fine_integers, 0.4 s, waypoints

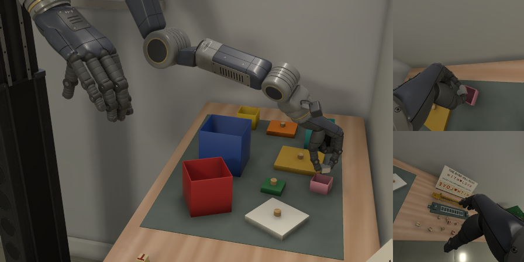R 463 -241 357, 0 0 -100, 100 0 0, 96, tips 15 -12 123, 21 106 124, 4 106 125, -13 107 122, -28 104 102. L 653 285 64, 9 -7 -99, -60 -80 1, 10, tips 16 -28 124, 16 -63 126, 7 -44 69, -10 -41 61, -21 -40 55. Base. Camera 966 -708 625, -51 74 -43, 82 57 0
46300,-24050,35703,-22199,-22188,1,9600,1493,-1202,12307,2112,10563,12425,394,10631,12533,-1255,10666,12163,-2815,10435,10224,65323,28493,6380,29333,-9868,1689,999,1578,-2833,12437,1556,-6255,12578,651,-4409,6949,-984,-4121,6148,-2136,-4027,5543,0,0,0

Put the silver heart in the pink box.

46269,-24008,35721,-22205,-22197,-5,9600,1492,-1200,12307,2113,10562,12425,393,10631,12533,-1256,10666,12164,-2816,10434,10224,65433,28300,5698,29336,-9825,1763,0,1655,-3329,12333,1608,-5830,12477,640,-4389,6979,-992,-4136,6143,-2107,-4025,5525,4,0,0
